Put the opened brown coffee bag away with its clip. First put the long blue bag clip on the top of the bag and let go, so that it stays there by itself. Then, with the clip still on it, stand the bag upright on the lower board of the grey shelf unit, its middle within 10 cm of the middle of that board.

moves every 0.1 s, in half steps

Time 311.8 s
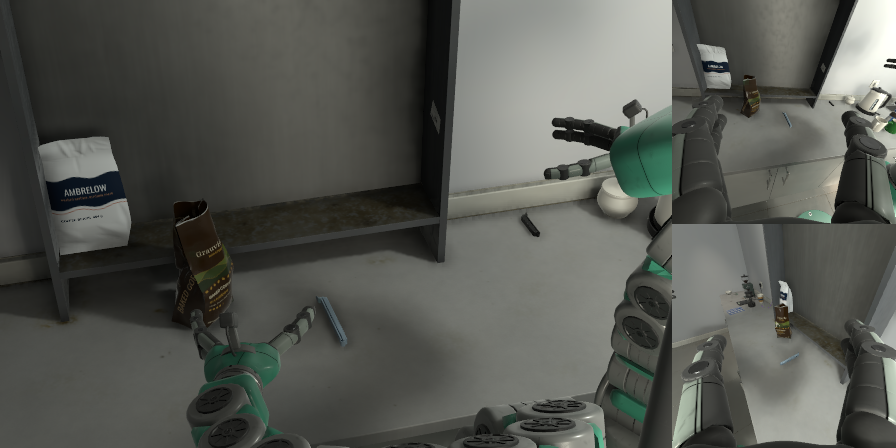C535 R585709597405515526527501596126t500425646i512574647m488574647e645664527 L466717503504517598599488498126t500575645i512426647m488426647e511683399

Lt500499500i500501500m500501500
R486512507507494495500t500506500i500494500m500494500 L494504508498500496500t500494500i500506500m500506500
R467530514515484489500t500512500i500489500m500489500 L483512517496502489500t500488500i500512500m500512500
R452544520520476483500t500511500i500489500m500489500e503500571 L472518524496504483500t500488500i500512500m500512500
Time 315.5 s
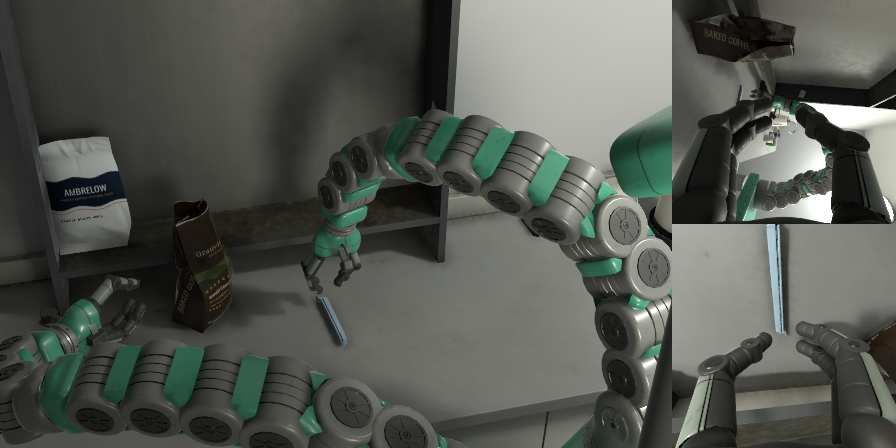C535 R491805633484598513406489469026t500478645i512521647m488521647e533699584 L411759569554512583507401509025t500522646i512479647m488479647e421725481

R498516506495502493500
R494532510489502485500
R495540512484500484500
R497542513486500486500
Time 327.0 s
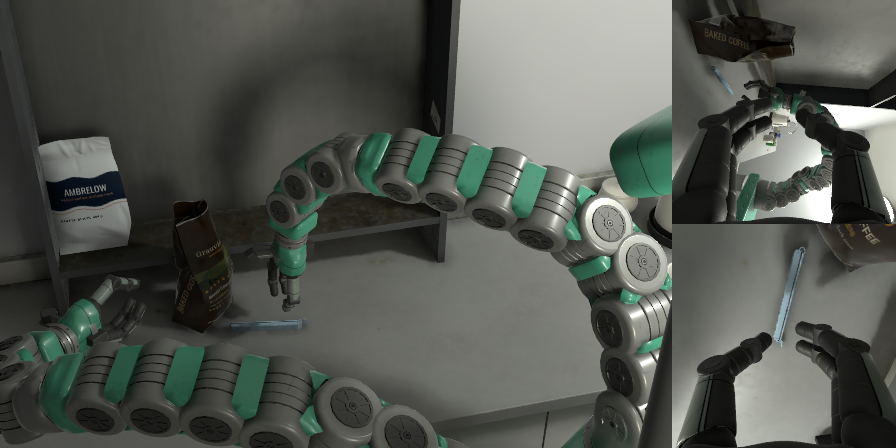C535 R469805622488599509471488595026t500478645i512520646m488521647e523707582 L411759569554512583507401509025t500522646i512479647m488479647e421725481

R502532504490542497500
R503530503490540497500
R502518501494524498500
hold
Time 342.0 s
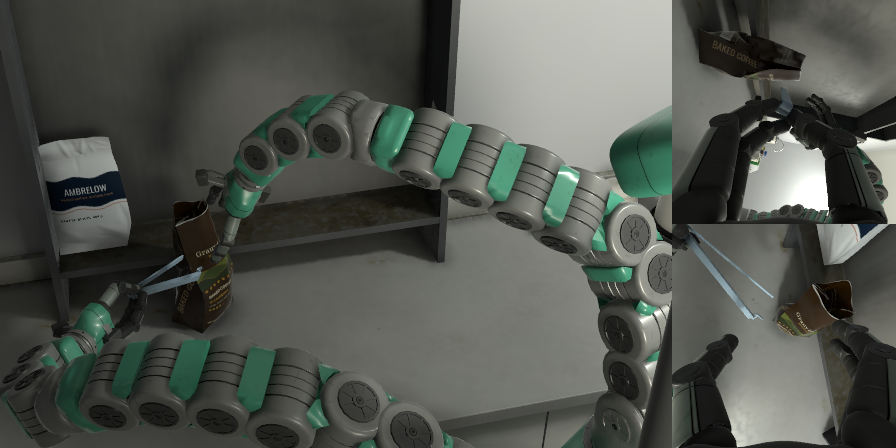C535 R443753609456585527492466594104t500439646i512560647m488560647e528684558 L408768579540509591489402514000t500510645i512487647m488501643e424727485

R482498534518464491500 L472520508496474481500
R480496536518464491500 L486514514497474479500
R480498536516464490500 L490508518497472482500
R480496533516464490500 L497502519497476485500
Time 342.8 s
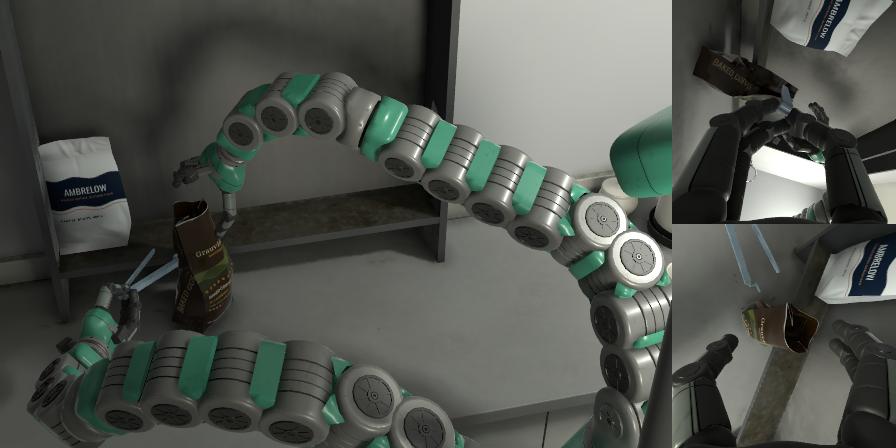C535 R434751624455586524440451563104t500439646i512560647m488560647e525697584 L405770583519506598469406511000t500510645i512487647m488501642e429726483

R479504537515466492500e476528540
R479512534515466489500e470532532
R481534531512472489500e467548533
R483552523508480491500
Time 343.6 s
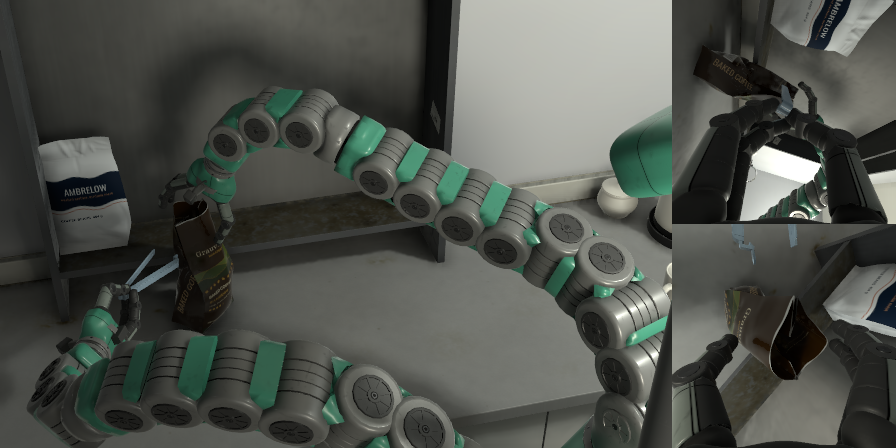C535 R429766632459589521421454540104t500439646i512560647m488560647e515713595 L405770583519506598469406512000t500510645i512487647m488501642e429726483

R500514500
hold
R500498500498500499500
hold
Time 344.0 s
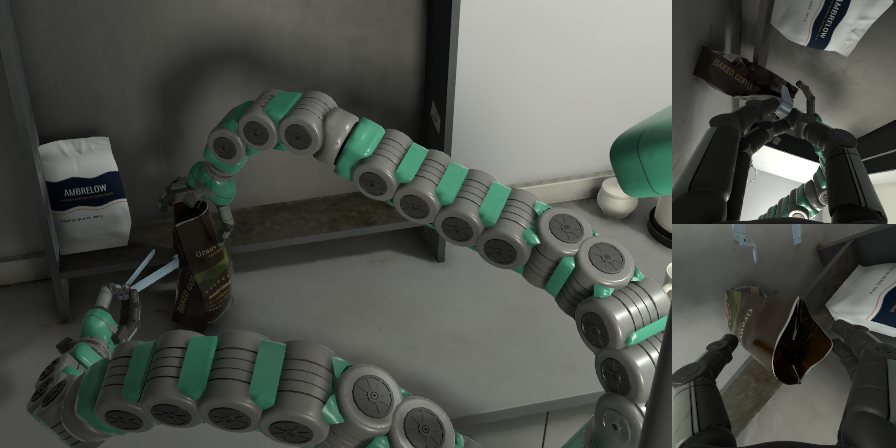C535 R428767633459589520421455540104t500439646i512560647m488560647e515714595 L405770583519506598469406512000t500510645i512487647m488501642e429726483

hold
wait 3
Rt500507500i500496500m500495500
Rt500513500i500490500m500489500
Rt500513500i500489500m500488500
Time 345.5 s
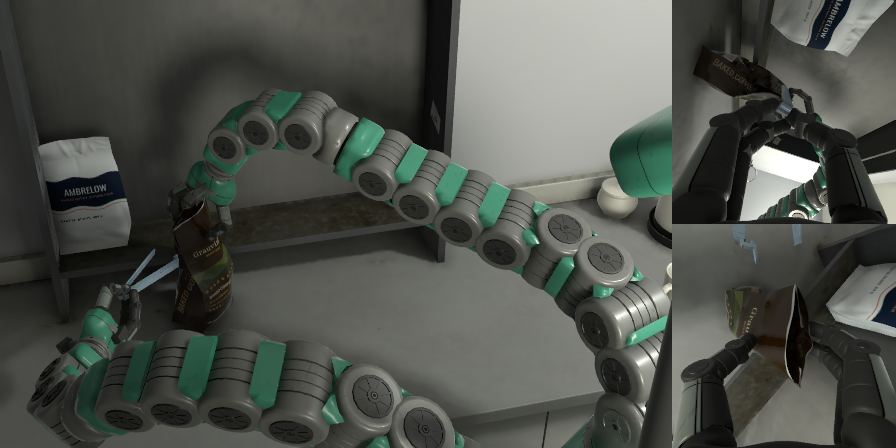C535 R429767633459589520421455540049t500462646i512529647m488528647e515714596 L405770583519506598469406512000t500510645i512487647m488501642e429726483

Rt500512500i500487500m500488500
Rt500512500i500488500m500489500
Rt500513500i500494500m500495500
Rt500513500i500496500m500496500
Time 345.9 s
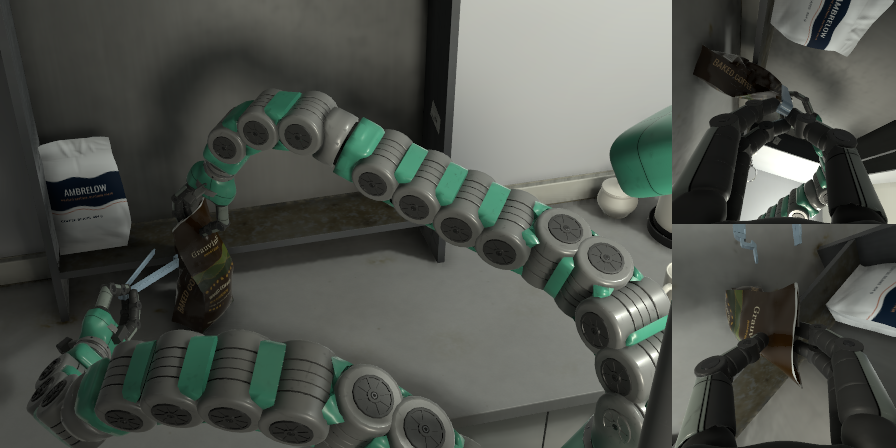C535 R429767633459589520421455541022t500476646i512516647m488516647e515714596 L405770583519506598469406512000t500510645i512487647m488501642e429726483

Rt500512496i500489496m500490497
Rt500522489i500478491m500478491
Rt500525485i500474488m500475488
Rt500514493i500485494m500485494
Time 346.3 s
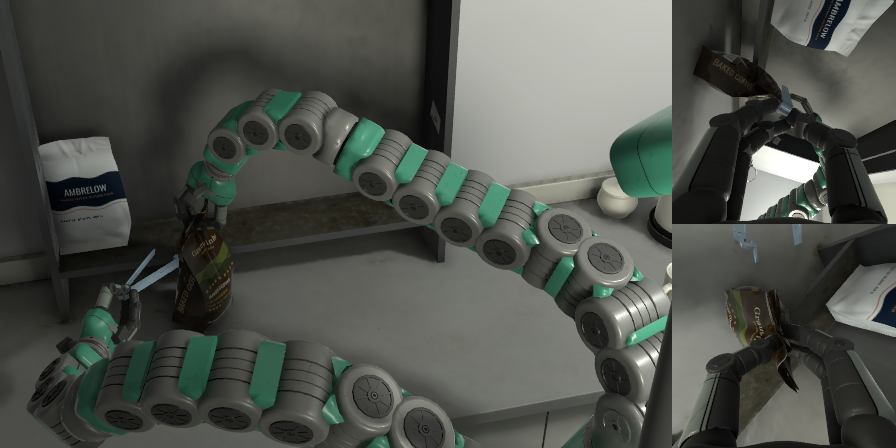C535 R429767633460589520421455541000t500491641i512504643m488504643e515714596 L405770583519506598469406512000t500510645i512487647m488501642e429726483

Rt500508497i500492498m500492498
Rt500504499i500495499m500496499
Rt500501500i500498500m500498500
Rt500500501i500499500m500499501
Rt500498501i500500501m500501501
Rt500498501i500500501
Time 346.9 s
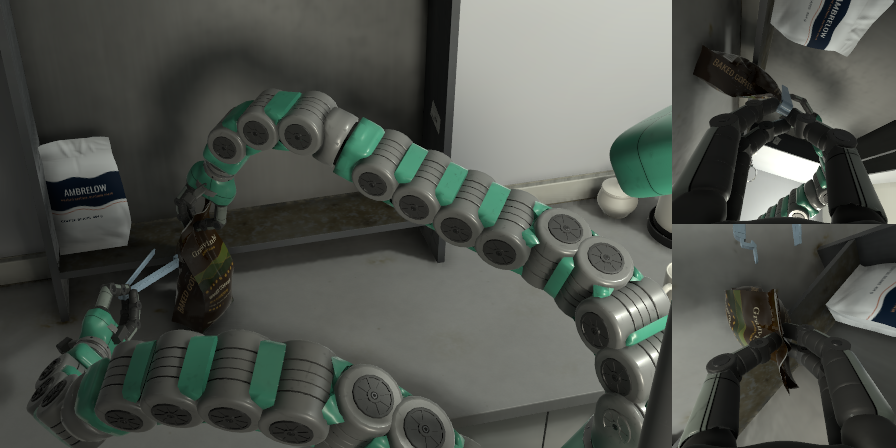C535 R429767633459589520421455541000t500489643i512504645m488503645e515714596 L405770583519506598469406512000t500510645i512487647m488501642e429726483

R499498502t500498501m500501501
Rt500498501i500501500m500501501
hold
R500498500t500499501i500501500
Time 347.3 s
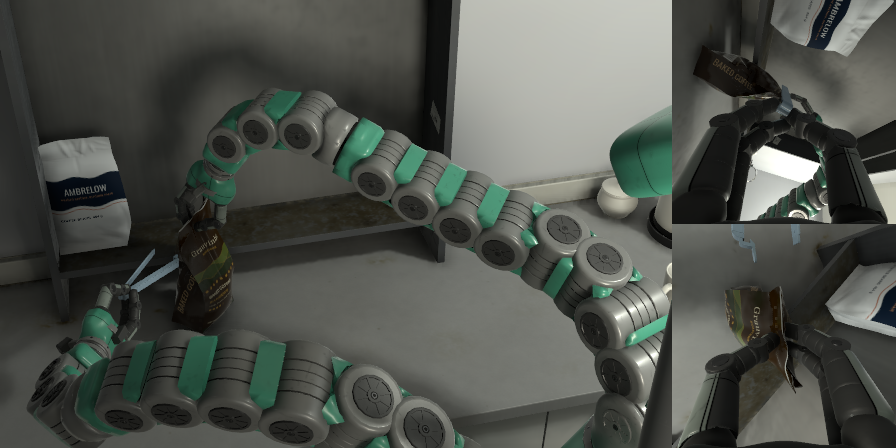C535 R429767633460589520421455541001t500486644i512505646m488505646e515715596 L405770583519506598469406512000t500510645i512487647m488501642e429726483

R500496500t500499501
hold
R499498502m500501500
R499498502
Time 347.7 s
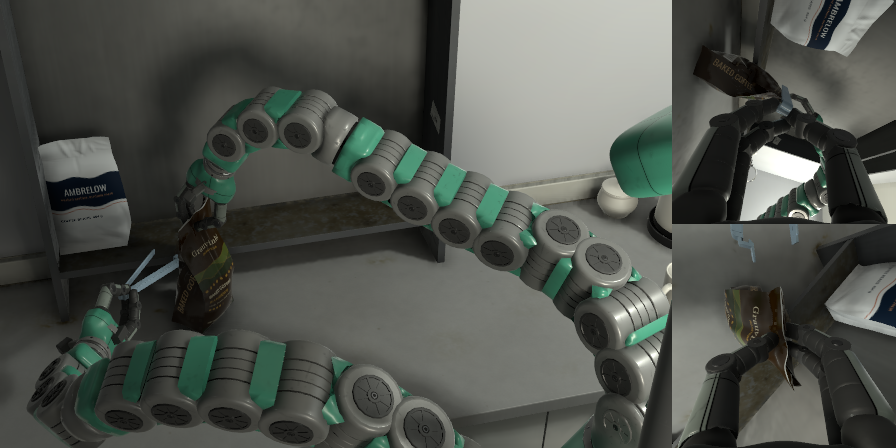C535 R428766633460589520420455541002t500486645i512505646m488505646e515715596 L405770583519506598469406512000t500510645i512487647m488501642e429726483

R499496502
Lt500489496i500522489
hold
R499498502
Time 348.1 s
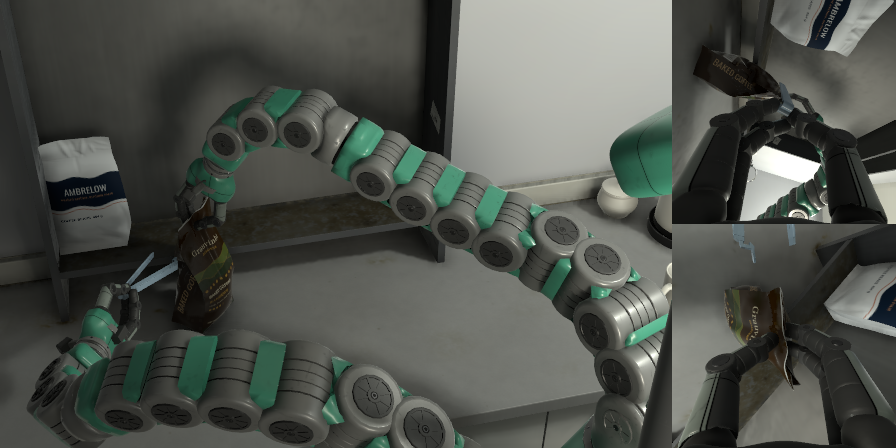C535 R428766633460589520420455540002t500486645i512505646m488506646e514715596 L405770583519506598469406512000t500511646i512488647m488502642e429726483

R499496502 Lt500487494i500520490
R499496502
hold
R499498502
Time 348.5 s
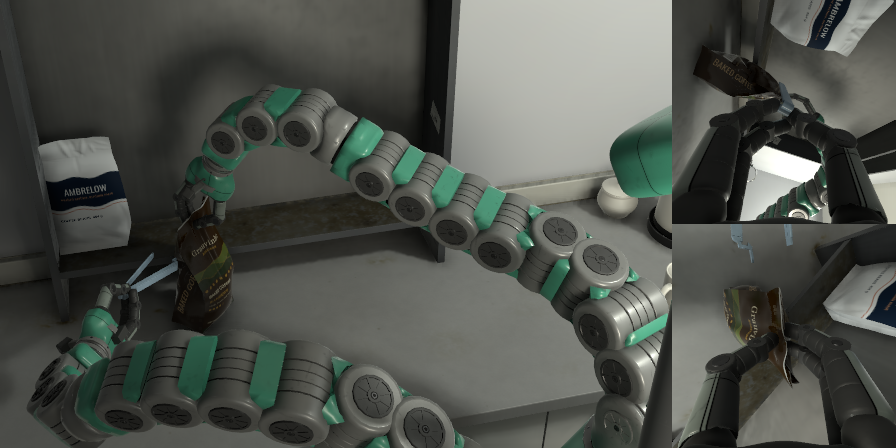C535 R428765633460589520420455541003t500485645i512505646m488506646e514715596 L405770583519506598469406512000t500511646i512488647m488502642e429726483

hold
R500498500
R500498500
R500498500
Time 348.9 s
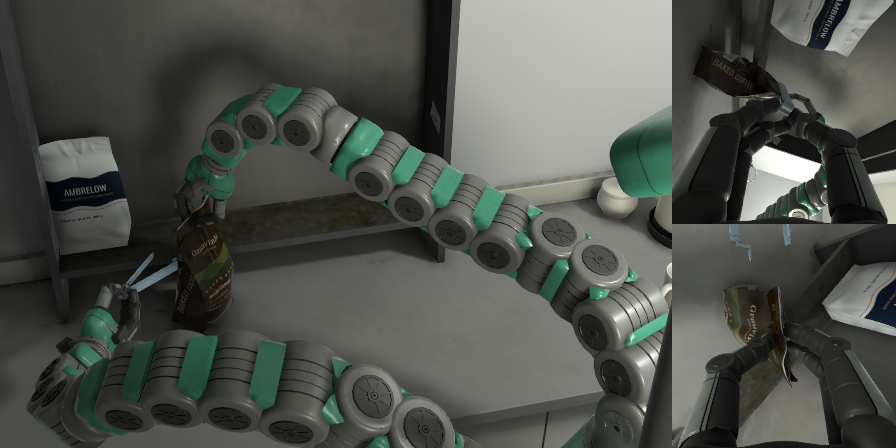C535 R428764634459589520421455541003t500485645i512505646m488506646e514715596 L405770583519506598469406512000t500511646i512488647m488502642e429726483

R500498500
R500498500
R499498502
hold
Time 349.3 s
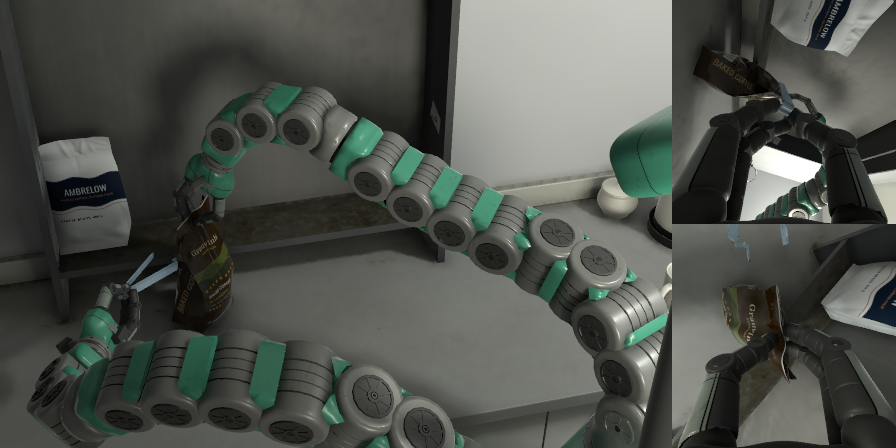C535 R428764634459589520421455540003t500485645i512505646m488506646e513715596 L405770583519506598469406512000t500511646i512488647m488502642e429726483

Ri500500501
hold
hold
hold
hold
hold
hold
hold
hold
hold
hold
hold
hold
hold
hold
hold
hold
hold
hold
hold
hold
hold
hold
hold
Lt500486494i500519491
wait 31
Lt500486493i500518492
L502500501502500501500
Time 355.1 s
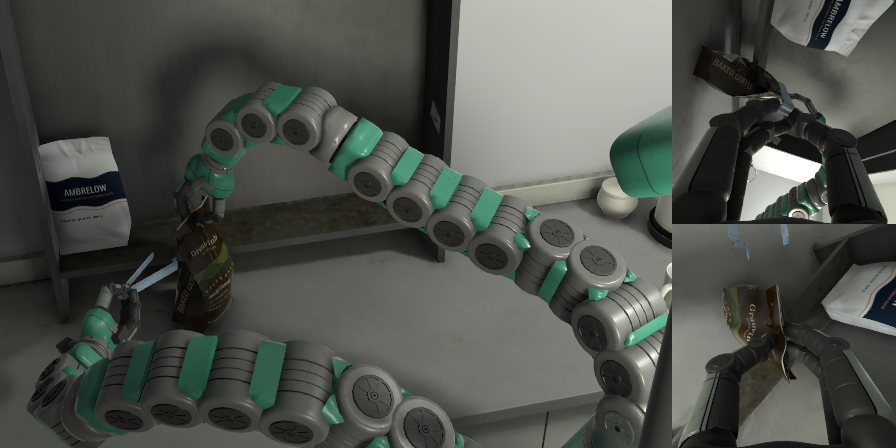C535 R428764634459589520421455540003t500486645i512505647m488506646e513715596 L405770583519506598469406512000t500511646i512488647m488502642e429726483

L502502507510502503500
L502504513516506506500
L504504519519506508500
L508500525521506510500
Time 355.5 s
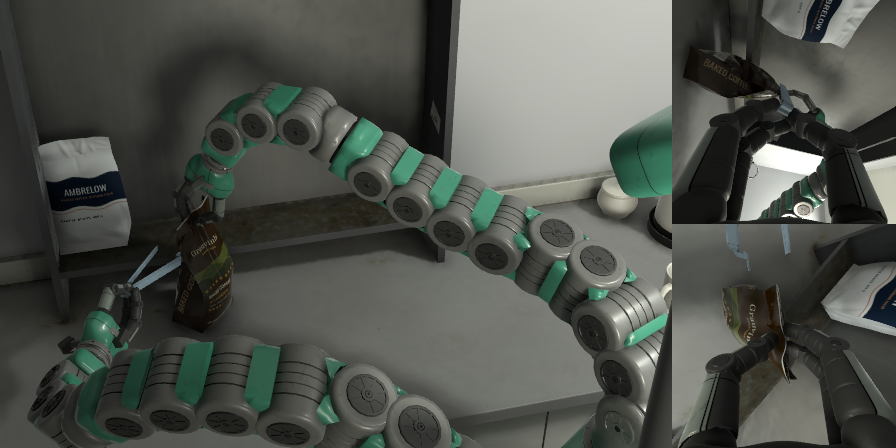C535 R428764634459589520421455540003t500486645i512505647m488506646e513715596 L406771586522497597474404503000t500510645i512488647m488502642e428733486

L514500533515504507500
L519502540510502506500
L522502542506500505500
L524502543503500503500
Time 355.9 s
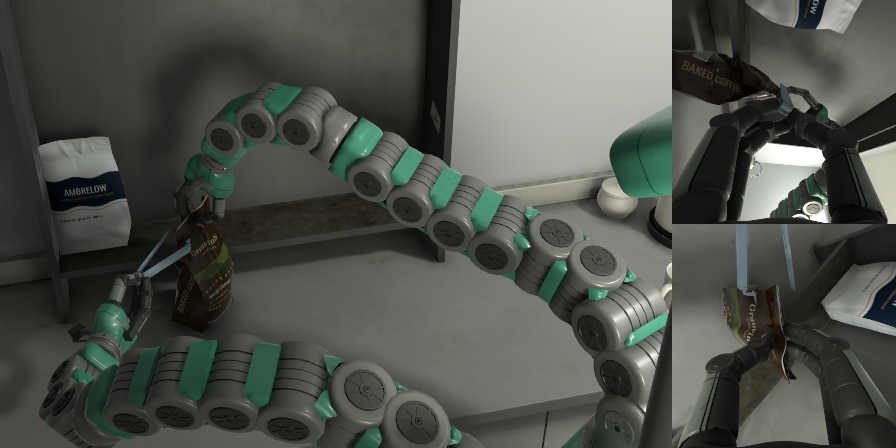C535 R428764634459589520421455540003t500486645i512505647m488506646e513715596 L409771594524490596479402495000t500510645i512488647m488502642e429738493

L524498543503500503500
L524500543
L522500542500500503500
L522500542500500503500
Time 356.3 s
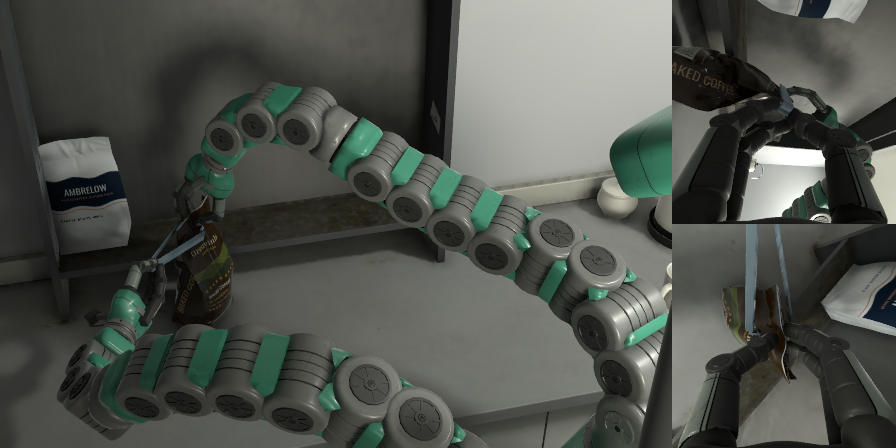C535 R428764634459589520421455540003t500486645i512505647m488506646e513715596 L414771603525489596481402494000t500510645i512488647m488502642e432739501

L522500542500498503500
L522502542502498501500
L523502541502498501500
L522502539502498501500
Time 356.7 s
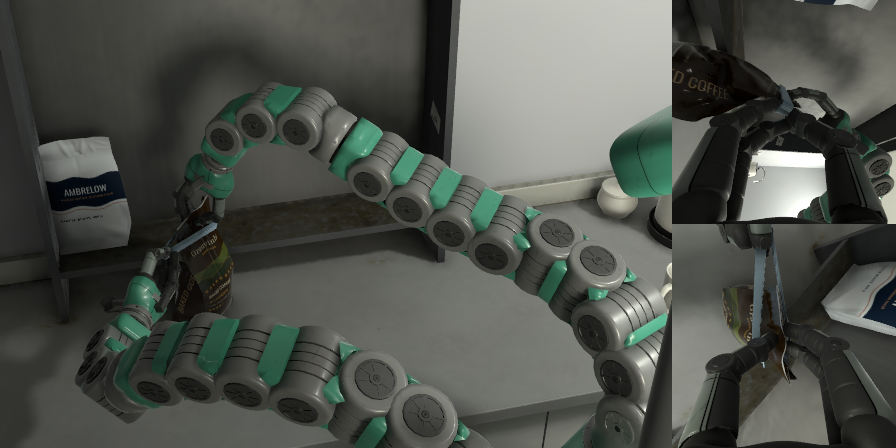C535 R428764634459589520421455540003t500486645i512505647m488506646e513715596 L419771613524489596482402493000t500510645i512488647m488502642e436740509

L518500531
L515500523502500501500
L508500512
Ri500509500m500508501
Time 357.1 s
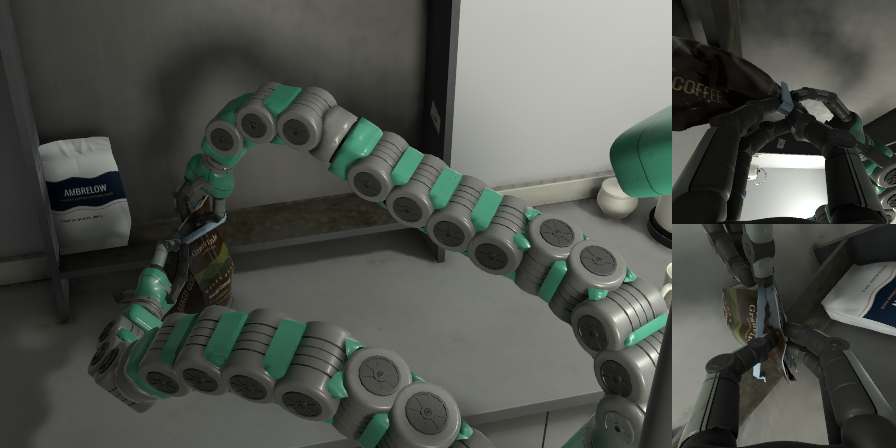C535 R428764634459589520421455541003t500486645i512505647m488506646e513715596 L422772618524488596483402492000t500510645i512488647m488502642e438740513

hold
hold
Rm500503500
Ri500501500
hold
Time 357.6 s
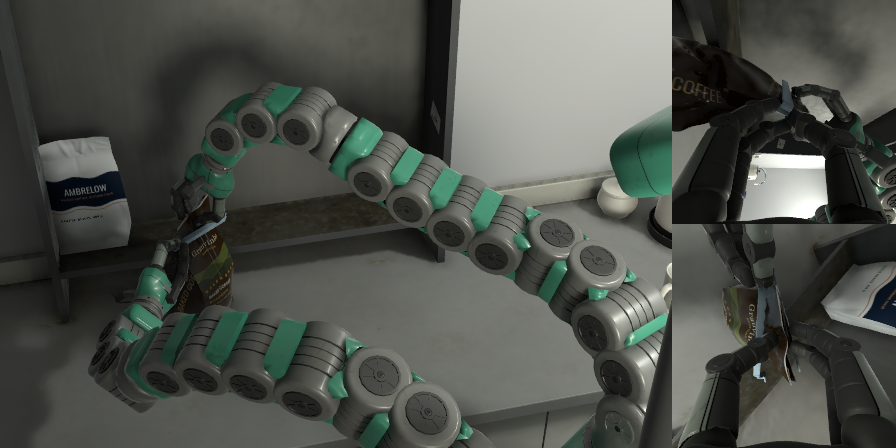C535 R428764634459589520421455540011t500485645i512514647m488513647e513715596 L422772618524488596483402492000t500510645i512488647m488502642e438740513

hold
Rt500498500i500502500m500503500
Rt500492500i500508500m500508500
Rt500487500i500513500m500513500
Rt500483500i500517500m500517500
Rt500482500i500519500m500519500
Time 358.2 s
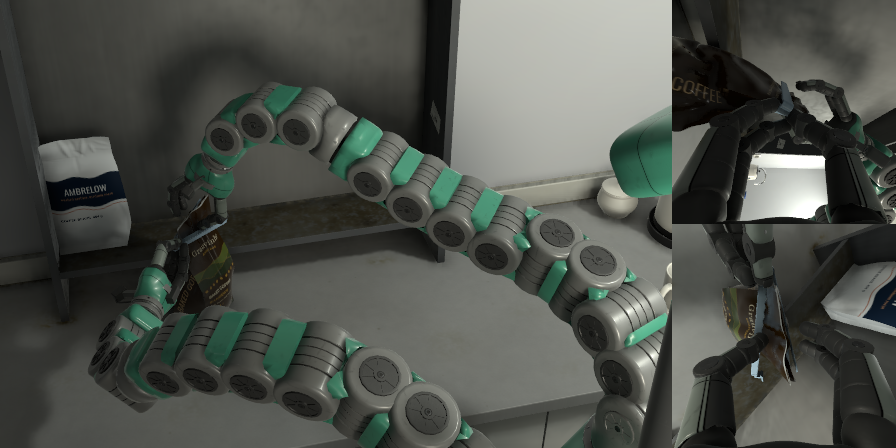C535 R428764634459589520421455540039t500471645i512527647m488528647e513715596 L422772618524488596483402492000t500510645i512488647m488502642e438740513

Rt500481500i500519500m500519500
Rt500481500i500519500m500519500
Ri500514500m500514500
Rt500492500
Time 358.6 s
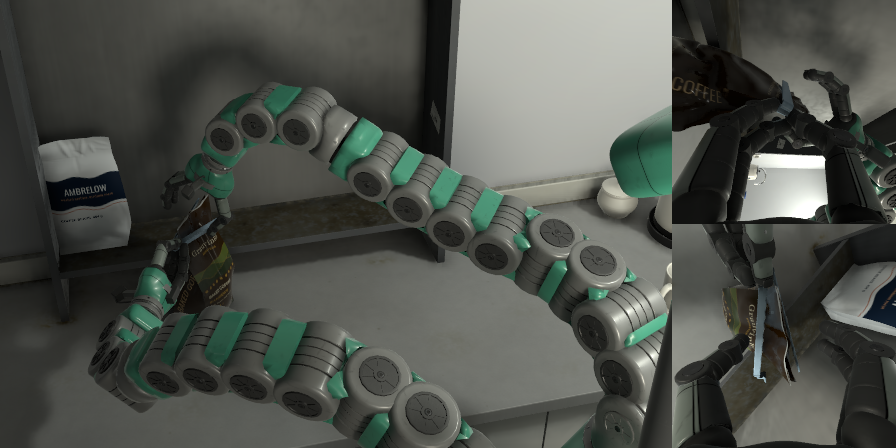C535 R428764634459589520421455540080t500451645i512548647m488548647e513715596 L422772618524488596483402492000t500510645i512488647m488502642e438740513

hold
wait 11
L500500500500500503500
L500500500499500504500
R503500505 L500500500499498504500
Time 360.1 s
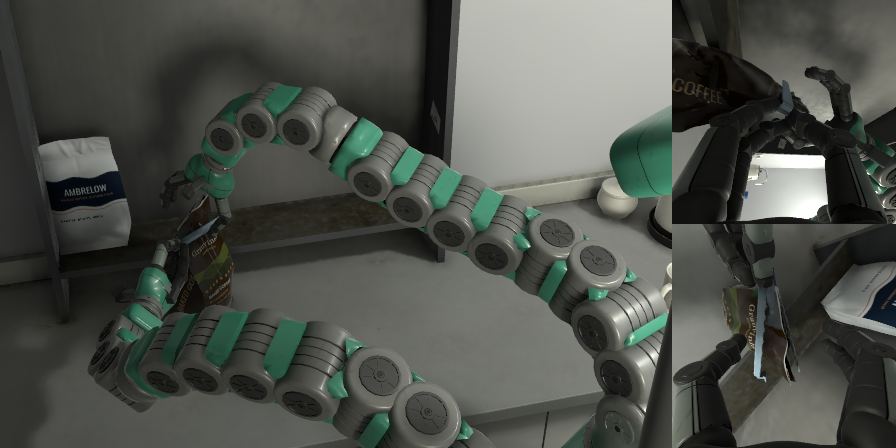C535 R428764634459589520421455540083t500449646i512550647m488550647e513715596 L422772618524489596485401493000t500510645i512488647m488502642e438740513

R508500509 L500500500500498506500
R509502511498500499500 L502500501500500506500
R508502512 L502500501499500504500
R508502512500500497500 L500500500500498506500
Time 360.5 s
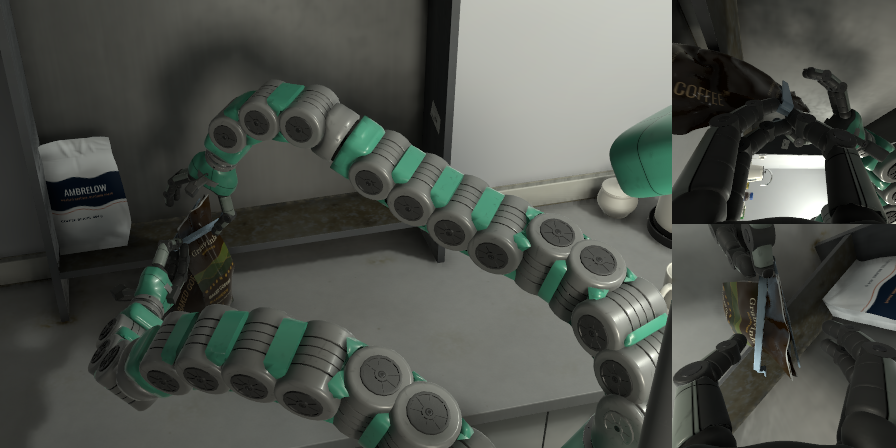C535 R430764636460589519420455541083t500449646i512550647m488550647e514716598 L423772618524490597488401493000t500510645i512488647m488502642e438739513

R511502512 L500500500500498506500
R511502512
R510500513498500499500
R508500512
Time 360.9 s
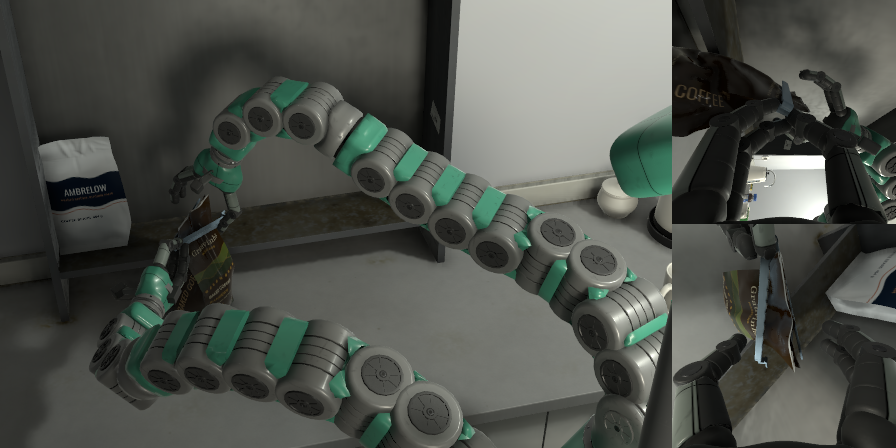C535 R432764639461590519420457541083t500449646i512550647m488550647e515716600 L423772618524490597491401492000t500510645i512488647m488502642e439739513

R508502512
R507500511500500497500 L500500500
R506500508
R503500505500500500500
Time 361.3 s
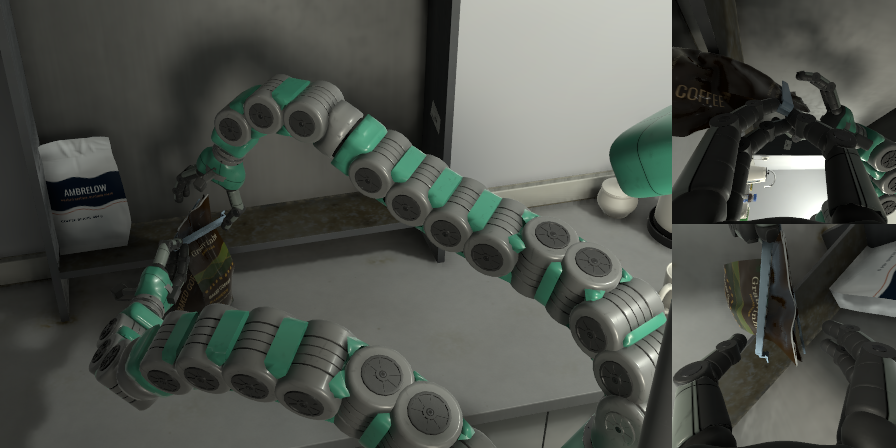C535 R434765641463591518419458541083t500449646i512550647m488550647e515717602 L423772618523490597491401492000t500510645i512488647m488502642e439739513

hold
R500498500
hold
hold
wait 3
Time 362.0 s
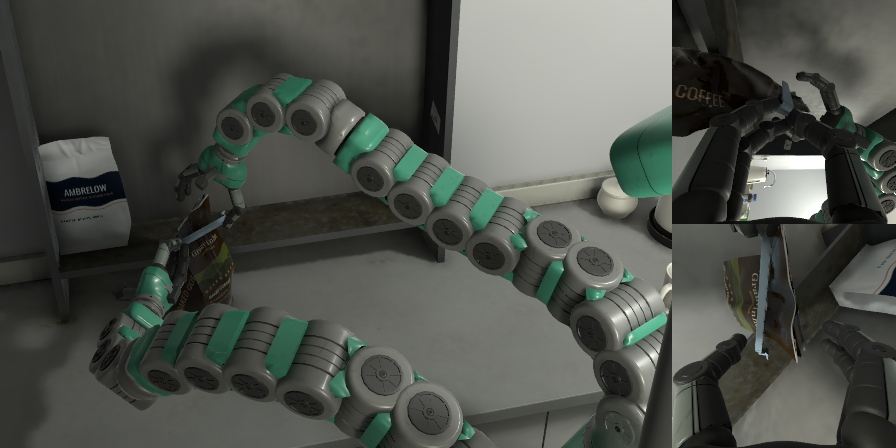C535 R434765641462591519419458541083t500449646i512550647m488550647e515717602 L423772618523490597491401492000t500510645i512488647m488502642e438739513

R499510502t500507500i500496500m500496500
R495522503
R493524502i500496500m500496500
R493518502t500502500i500495500m500495500
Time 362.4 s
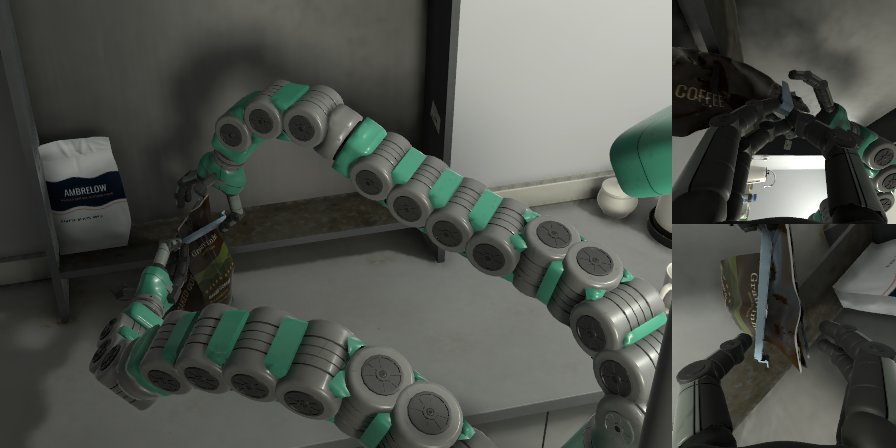C535 R433769642462591519419458541073t500455646i512546647m488546647e515719602 L423772618523490597491401492000t500510645i512488647m488502642e439739513

R496510502 L500500500500498500500
Ri500495500m500495500 L500500500501496498500
Rt500502500i500495500m500495500 L502500501503494500500
Rt500504500i500495500m500495500 L502502501503494500500
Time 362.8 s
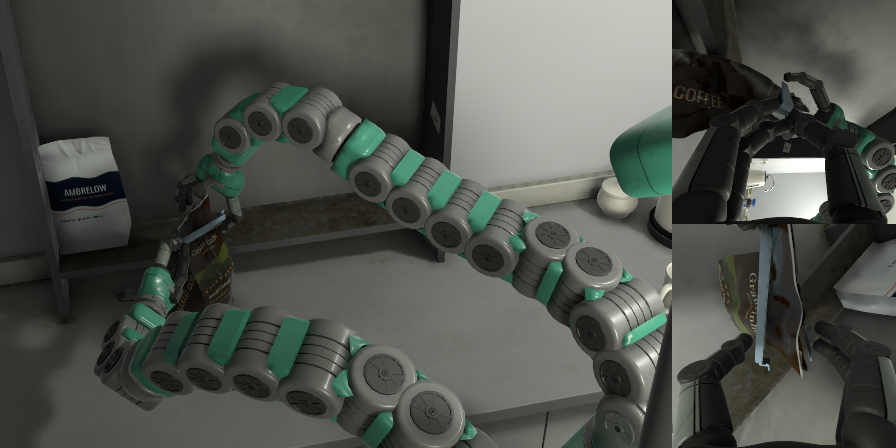C535 R432769642462591519419458541067t500456646i512540647m488541647e514720602 L423771618520489597491401491000t500510645i512488647m488502642e439739512

Rt500505500i500495500m500495500 L502502501501496498500
Rt500505500i500495500m500495500 L500500500501496498500
Rt500505500i500495500m500495500 L500500500503494500500
Rt500505500i500495500m500495500 L500500500503494500500
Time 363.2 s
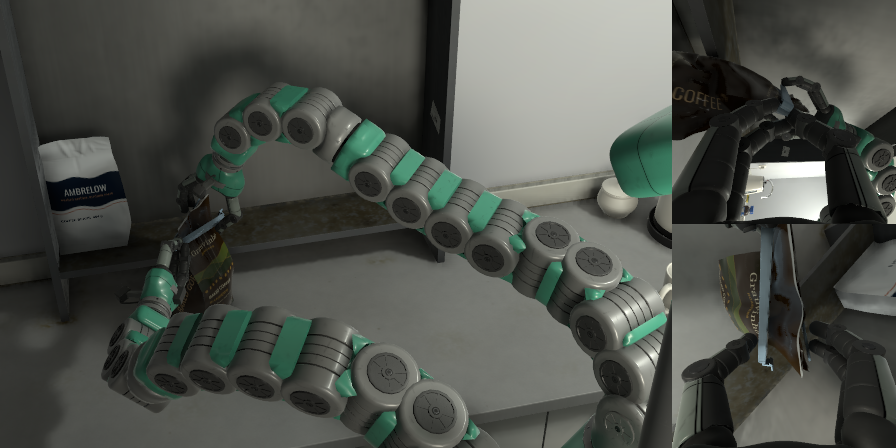C535 R432769642462591519419458541056t500462646i512535647m488535647e514720602 L423772618516487598491401489000t500510645i512488647m488502642e441739512

Rt500505500i500495500m500495500 L502500501501494498500
Rt500505500i500494500m500494500 L502500501501494498500
Rt500505500i500494500m500494500 L500500500503496500500
Rt500505500i500494500m500494500 L500500500503496500500
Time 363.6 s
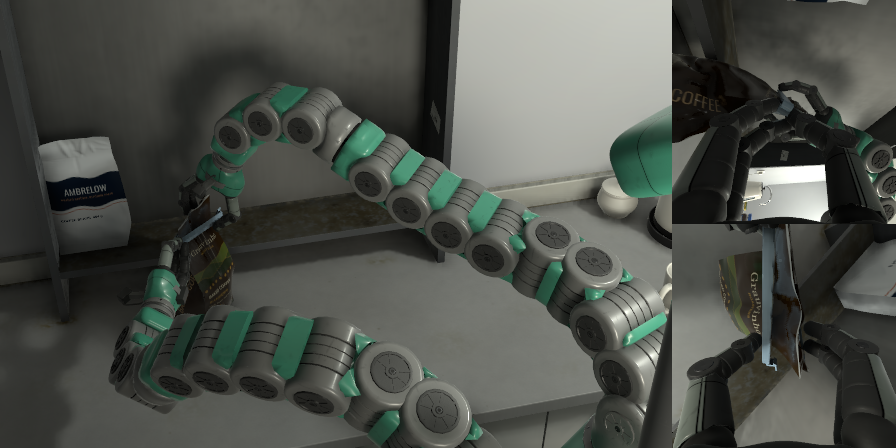C535 R432769642462591519419458541044t500468646i512529647m488529647e514720602 L423772618512486598490401487000t500510645i512488647m488502642e442740511

Rt500505500i500494500m500494500 L502502501503494497500
Rt500505500i500494500m500494500 L502502501503494497500
Rt500505500i500494500m500494500 L502500501501496498500
Rt500505500i500494500m500494500 L500498500503496500500
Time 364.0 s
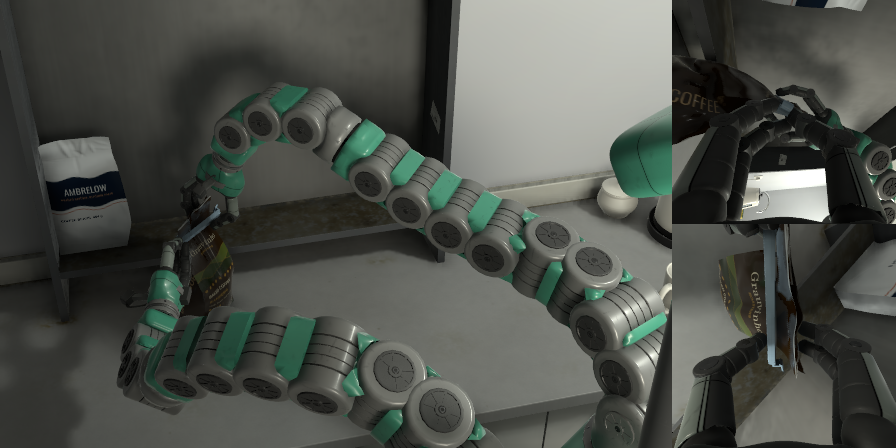C535 R432770642462591519419458541031t500474646i512522647m488522647e514720602 L423772619509484598489402485000t500510645i512488647m488502642e443740511

Rt500505500i500494500m500494500 L500500500503494500500
Rt500505500i500494500m500494500 L500500500501494498500
Rt500505500i500494500m500494500
Rt500505500i500494500m500494500
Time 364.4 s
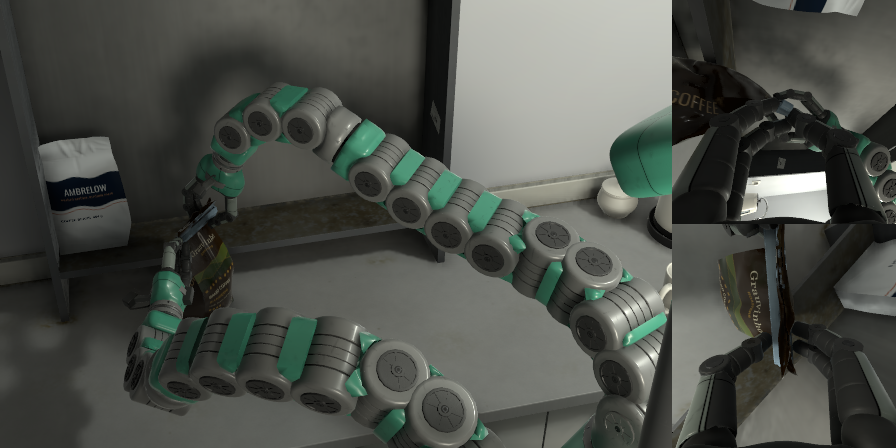C535 R432769642462591519419458541019t500479646i512515647m488516647e514720602 L423772619505483598489402484000t500510645i512488647m488502642e444741511

Rt500506500i500494500m500494500
Rt500506500i500494500m500493500
Rt500503499i500497499m500496499
Rt500510496i500492496m500492496
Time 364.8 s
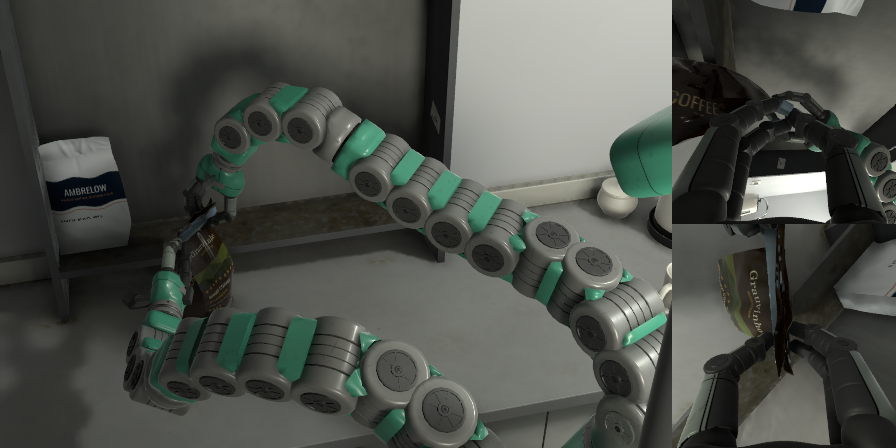C535 R432769642462591519419458541014t500481646i512512648m488513648e514720602 L423772619505483598489402484000t500510645i512488647m488502642e444741511

Rt500516493i500487494m500488494
Rt500518492i500486494m500487494
Rt500518492i500486494m500487494
hold
